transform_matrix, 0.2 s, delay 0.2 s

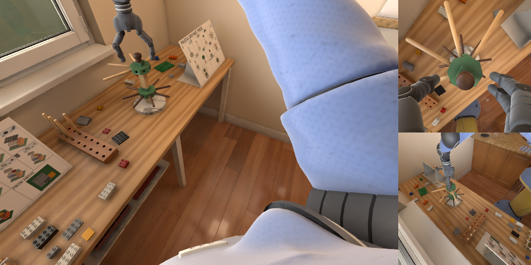R 975 -92 297, 0 0 -100, -18 -98 0, 108, tips 0 -66 177, 15 65 178, -15 64 178. Base. Camera 129 -34 688, 59 -26 -76, -40 -91 0
matrix: 0.984 -0.176 -0.001 0.975 -0.176 -0.984 -0.002 -0.092 0.000 0.002 -1.000 0.297; gripper: 0.108; thumb: 0.000 -0.066 0.177; index: 0.015 0.065 0.178; middle: -0.015 0.064 0.178
base: 0.000 0.000 0.000

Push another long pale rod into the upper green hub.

matrix: 0.984 -0.176 -0.002 0.974 -0.176 -0.984 -0.003 -0.092 -0.001 0.003 -1.000 0.299; gripper: 0.107; index: 0.015 0.064 0.178
